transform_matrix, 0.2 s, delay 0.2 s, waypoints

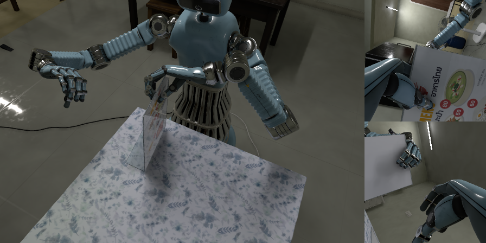R 648 -216 218, 64 54 -55, -6 75 66, 64, tips 16 49 128, 25 129 128, 6 129 127, -11 130 123, -28 133 107. L 548 38 267, 61 -15 -78, -2 98 -20, 0, tips 16 -83 125, 25 -97 126, 7 -97 126, -11 -98 122, -28 -101 106. Camera 1087 358 875, -60 -27 -75, -45 89 5
right matrix: -0.765 -0.065 0.641 0.648 0.386 0.750 0.537 -0.216 -0.515 0.658 -0.549 0.218; gripper: 0.064; thumb: 0.016 0.049 0.128; index: 0.025 0.129 0.128; middle: 0.006 0.129 0.127; ring: -0.011 0.130 0.123; little: -0.028 0.133 0.107
left matrix: -0.796 -0.021 0.605 0.548 -0.139 0.979 -0.148 0.038 -0.590 -0.202 -0.782 0.267; gripper: 0.000; thumb: 0.016 -0.083 0.125; index: 0.025 -0.097 0.126; middle: 0.007 -0.097 0.126; ring: -0.011 -0.098 0.122; little: -0.028 -0.101 0.106

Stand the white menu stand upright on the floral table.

right matrix: -0.767 -0.067 0.639 0.648 0.389 0.743 0.545 -0.215 -0.511 0.666 -0.544 0.219
left matrix: -0.796 -0.021 0.605 0.548 -0.139 0.979 -0.149 0.039 -0.589 -0.203 -0.782 0.257; thumb: 0.018 -0.099 0.117; index: 0.023 -0.087 0.123; middle: 0.006 -0.093 0.125; ring: -0.011 -0.097 0.121; little: -0.028 -0.100 0.106
